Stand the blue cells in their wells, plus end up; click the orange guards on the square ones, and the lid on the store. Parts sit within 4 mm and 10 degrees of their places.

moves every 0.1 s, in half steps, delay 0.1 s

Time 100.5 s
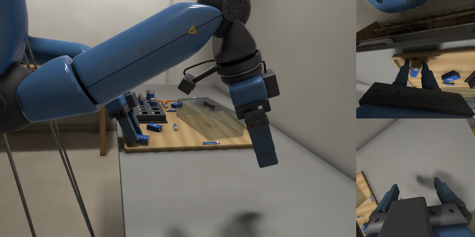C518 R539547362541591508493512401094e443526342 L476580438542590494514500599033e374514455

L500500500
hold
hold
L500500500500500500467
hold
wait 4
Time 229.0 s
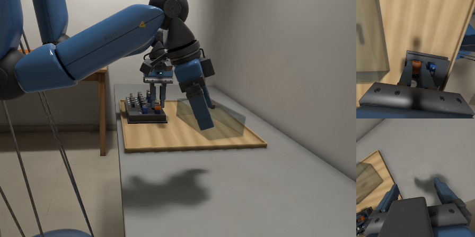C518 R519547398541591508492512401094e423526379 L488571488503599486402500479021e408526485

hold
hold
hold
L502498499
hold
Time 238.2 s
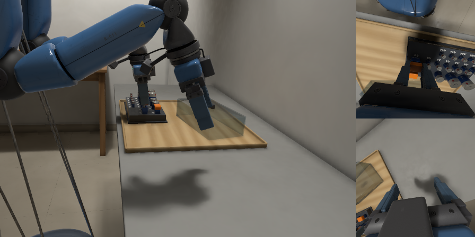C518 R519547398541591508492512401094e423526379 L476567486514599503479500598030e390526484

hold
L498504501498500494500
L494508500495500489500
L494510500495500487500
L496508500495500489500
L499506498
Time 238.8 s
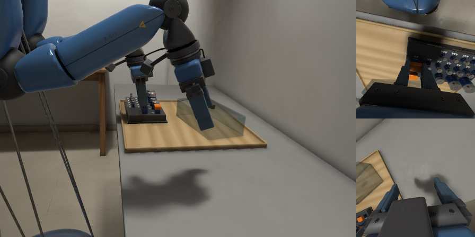C518 R519547398541591508492512401094e423526379 L476568486520598500479504598030e385525483

L503504497
L507502495
L510502494500500500500
L512502493
L510502494
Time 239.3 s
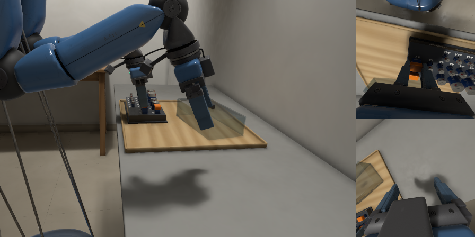C518 R519547398541591508492512401094e423526379 L477569486523597500479505598030e385525483

L508504494500500504500
L505502496502500510500
L503502497505500513500
L500502500505500511500
L496504502500500506500
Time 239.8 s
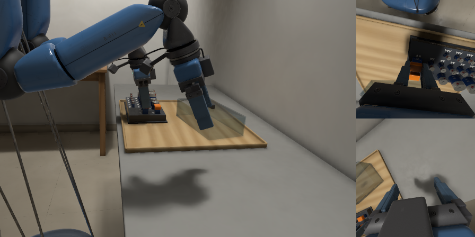C518 R519547398541591508492512401094e423526379 L478569485516599503478501598030e390526484

L493504503
L493502503
hold
hold
hold
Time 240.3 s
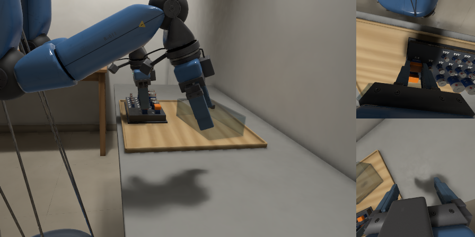C518 R519547398541591508492512401094e423526379 L477570486513599503478500598030e390526484

hold
L500506500
L501512502
L498516501
L498522501
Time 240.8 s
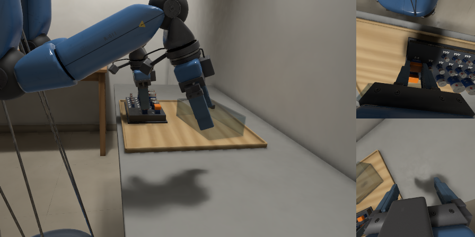C518 R519547398541591508492512401094e423526379 L477571486513599503478500598030e390526484

L498526501501500502500
L500528500
hold
hold
L500520500
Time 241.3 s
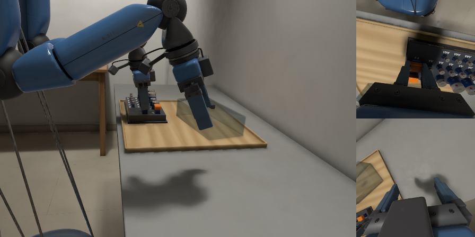C518 R518547398541591508492512401094e423526379 L477571486514599504478499598030e390526484

L498510501
L500504500
L500498500
hold
hold
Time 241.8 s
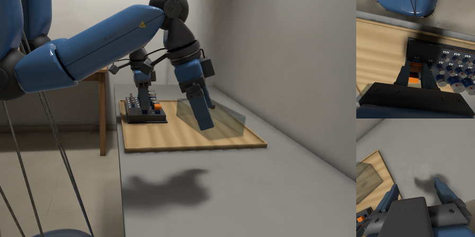C518 R519547398541591508492512401094e423526379 L477571486513599503478500598030e390526484

hold
hold
R500500500500500500460 L500498500500500500510
R500500500500500500460 L500498500500500500505
R500500500500500500460
R500500500500500500460
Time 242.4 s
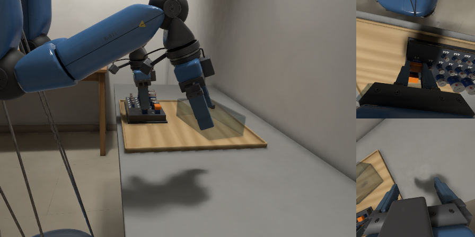C518 R519547398541591508492512401090e423526379 L477571486513599503478500598030e390526484

R500500500500500500460
R500500500500500500464
hold
hold
R500500504500502500500 L500498500
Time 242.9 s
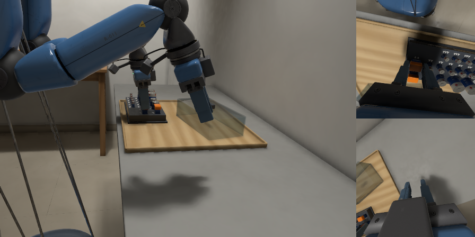C518 R519547398541591508492512401025e423526379 L477570486513599503478500598035e390526484

R504502524500508504500 L498484501
R511504547501514508500 L491472499501500502500
R515506574501526513500 L471482497499500507500
R520510596501534517500 L446500496498498512500
R519510605499540520500 L420516496496498517500
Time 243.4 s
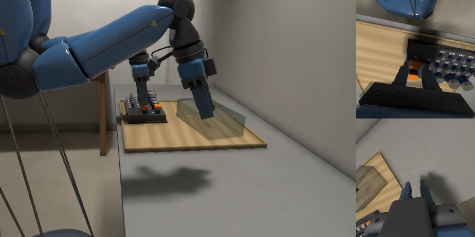C518 R521548408536593504480512403025e431526382 L474567485511599503478499598035e389526484

R517508605499542520500 L398530494495498524500
R515506604499542520500 L386540495494498528500
R513506605501542519500 L377550496496498532500
R513506605501542519500 L377556501496500536500
R514506602502540516500 L379558505496500538500
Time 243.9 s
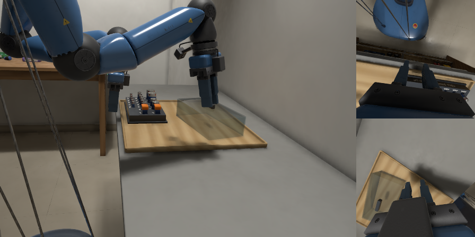C518 R526551437517598492442503418025e453518399 L446576484488599499477498597035e373522483

R515504604505536513500 L383560509498498538500
R513506605506534510500 L390558511499498535500
R513506605509534507500 L411546509501498530500
R514508602510532504500 L436530507502498521500
R514510592512528502500 L467514505500498511500
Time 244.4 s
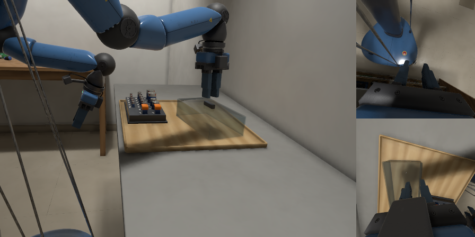C518 R529553466502600492418497443025e468502419 L416591486457590497477492597035e364519481

R512512575512524502500 L490504502
R507520549509516501500
R505524522506506498500
R502518504504502498500
hold
